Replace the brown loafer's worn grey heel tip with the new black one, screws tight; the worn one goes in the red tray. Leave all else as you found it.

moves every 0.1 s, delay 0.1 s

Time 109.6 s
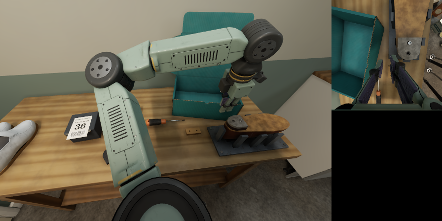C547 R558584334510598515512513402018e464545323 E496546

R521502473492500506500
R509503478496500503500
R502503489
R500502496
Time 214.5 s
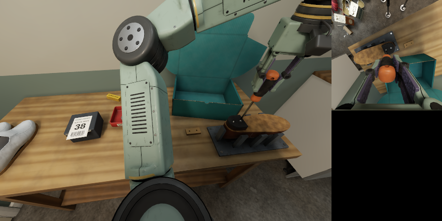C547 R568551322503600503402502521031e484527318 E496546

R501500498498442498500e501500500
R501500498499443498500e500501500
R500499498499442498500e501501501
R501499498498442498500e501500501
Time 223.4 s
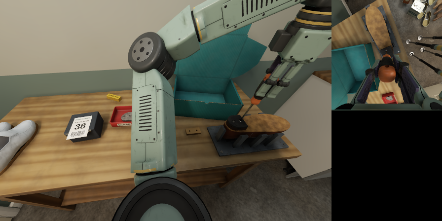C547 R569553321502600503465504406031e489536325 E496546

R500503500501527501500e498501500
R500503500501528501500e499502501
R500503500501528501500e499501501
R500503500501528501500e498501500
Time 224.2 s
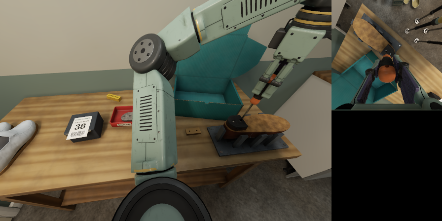C547 R569553321502600502430503428031e489536325 E496546

hold
R500503500
R500506500500503500500
R500506500500520500500e498504502
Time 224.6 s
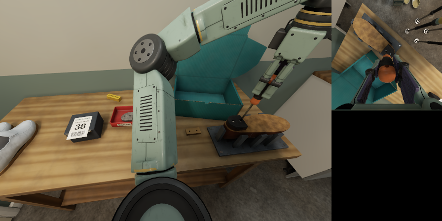C547 R569553321502600503429504430031e490537325 E496546

R500506501500535501500e498503501
R500506501500527501500e498503501
hold
hold
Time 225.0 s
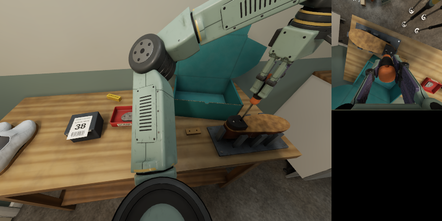C547 R569553321502600503411503455031e489536325 E496546

hold
R501503501500497500500
R501500501500491500500
R500497501500492500500
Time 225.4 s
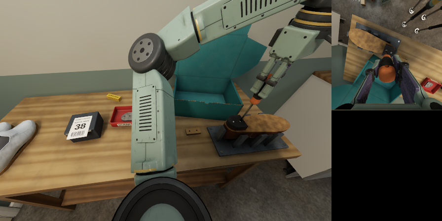C547 R569553321502600503414503450031e489535324 E496546

R500495500
R499492500
R499491501500499499500
R493488505501498497500
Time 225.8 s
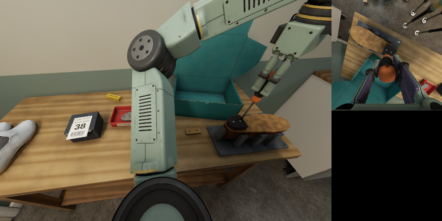C547 R569550321502600503415504447031e489534323 E496546

R485486510504496495500
R472486518506492493500
R461488526507489491500
R453493532507487492500
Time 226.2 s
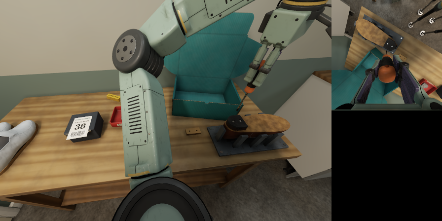C547 R560545327510599510421514441031e481533322 E496546

R451496534506486493500
R450499534505486495500e451508483
R451501532503486496500e453501476
R450504532502486497500e458505477
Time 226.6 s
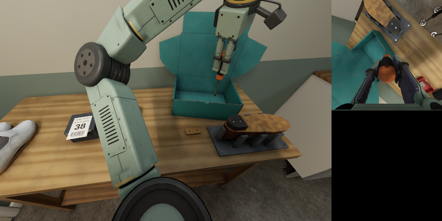C547 R539544341517596521436527428031e459538317 E496546

R450506532502486497500
R451508533501486496500e468512483
R451509533500487496500e469505477
R451511532500487496500
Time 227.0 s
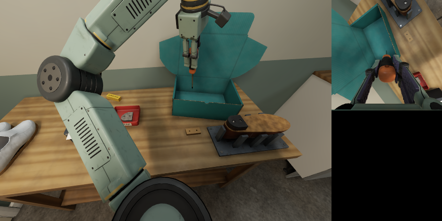C547 R516547357518595526456531416031e440542306 E496546

R451514531500487496500
R453517531499487495500
R453519531498488493500
R454522530497488491500e481515486
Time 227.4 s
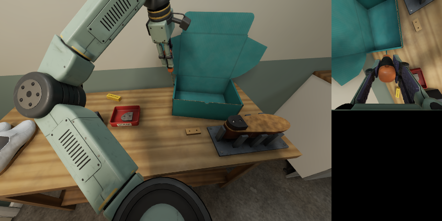C547 R495554370521594528475532409031e431550301 E496546

R455526530496489490500e483513486
R459529527496490488500
R461534526495491486500
R466540523494493485500
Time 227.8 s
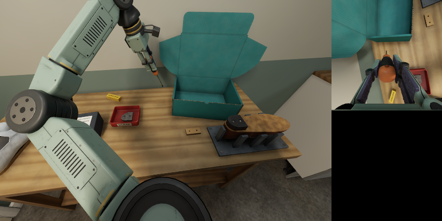C547 R479565381531591526493529405031e426556297 E496546

R472544519494495485500
R480547514496496488500
R487545508497498493507
R493534504498499497500
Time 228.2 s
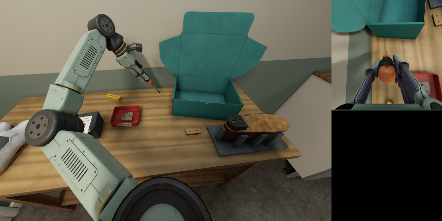C547 R468584388547585521504522403031e422572297 E496546

R494523502
R486518504498499503500
R476519506496498507500
R472521508494498510500
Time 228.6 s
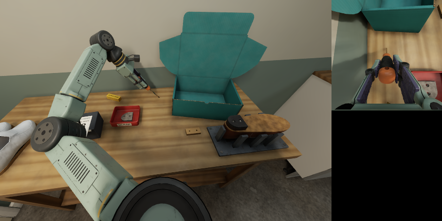C547 R461596390545587519505518402031e421578297 E496546

R472523508494499511500
R475525507494499510500
R477528507494498511500
R481530506494499511500
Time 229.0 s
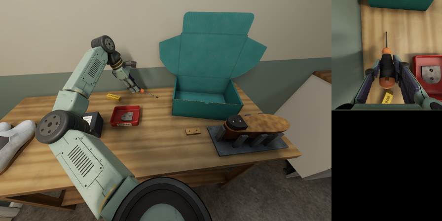C547 R450606393531594511505510401031e424576301 E496546

R484531505494499511500
R489528503495499509500
R493523502496500508500
R496519501497500506500
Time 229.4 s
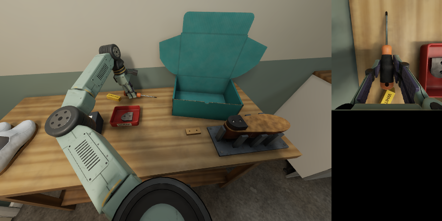C547 R445618395518598503505502400031e427577305 E496546

R497515501497500505500
R499509501
hold
R500500500
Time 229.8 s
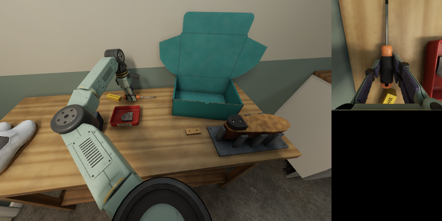C547 R444622395514599500505500400031e428577306 E496546

hold
R500500500500500500511
hold
hold
hold
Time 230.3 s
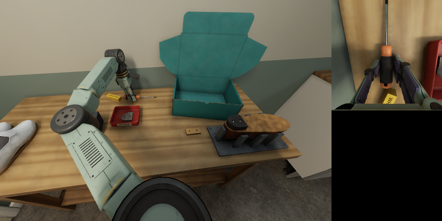C547 R445622395514599501505500400038e428577306 E496546

hold
hold
R500493500
R500486500
R500481500
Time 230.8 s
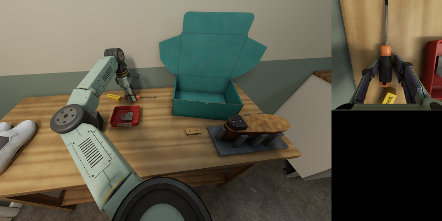C547 R445619395514599501505500400042e428576306 E496546

R500481500501500500508
R500479498503500502500
R501476495506499504500
R503465491512499508500
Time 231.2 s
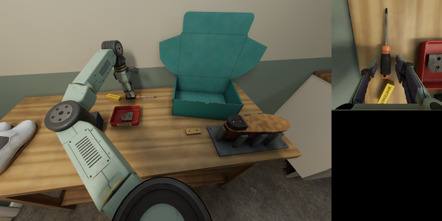C547 R445612394512599504505503400049e428572305 E496546

R504456487517499511540
R505453483519498512540e480480465
R505454482518498512540e484482467
R505461484516499511540
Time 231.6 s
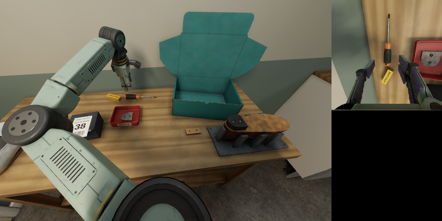C547 R447591388493595532505532405069e418562289 E496546

R504473488512500508540
R503486494507500504540
R501495498502500501534
hold
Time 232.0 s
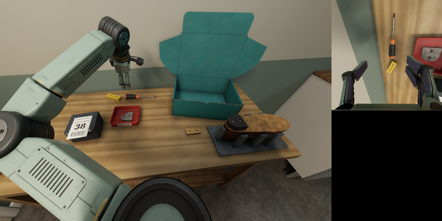C547 R448583384486589543502544410104e416559283 E496546

hold
hold
hold
R500501501
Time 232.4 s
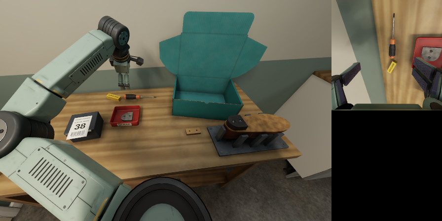C547 R448583384486589543502543410120e416559283 E496546

hold
R499501500
hold
hold
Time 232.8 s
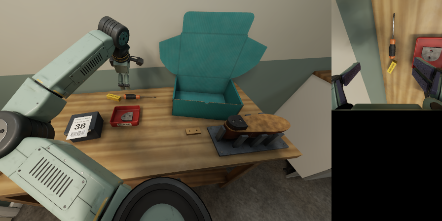C547 R448583384486589542502543410120e416559283 E496546

hold
hold
hold
hold
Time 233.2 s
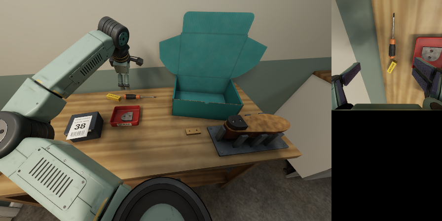C547 R448583384486589542502543410120e416559283 E496546

hold
hold
hold
hold
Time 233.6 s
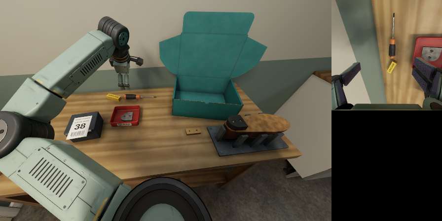C547 R448583384486589542502543410120e416559283 E496546

done
